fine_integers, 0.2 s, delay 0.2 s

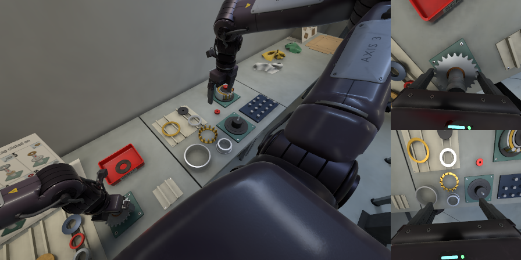R 416 -463 282, 0 0 -100, 0 -100 0, 110. L 374 108 71, 0 0 -100, -61 -80 0, 104. Base. Camera 112 -52 676, 46 -41 -79, -66 -75 0
41607,-46295,28153,-31394,1,28,11000,37427,10769,7078,-29762,10036,40,10392,0,0,0

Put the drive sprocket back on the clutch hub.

41638,-46283,28148,-31404,0,5,11000,37387,10881,6830,-29786,10035,-44,11000,-8,5,1
